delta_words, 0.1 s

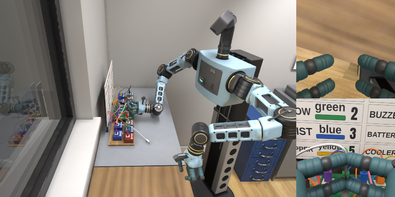R -125 745 1236, -99 -12 -7, -6 -5 100, 0, tips 19 -4 109, 19 6 110, -19 6 108, -19 -6 109. L 191 719 640, -11 99 -4, -36 0 93, 27, tips 19 22 109, 19 -21 109, -19 -22 109, -19 21 109. Base. Camera 854, 2 48 88, 100 -4 0

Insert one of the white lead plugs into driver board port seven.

R down 3 open 1t500513487i500480479m500484484r500516483 L right 0 tipaway 0 open 1t500501500i500500500m500499500r500500500 B500500500
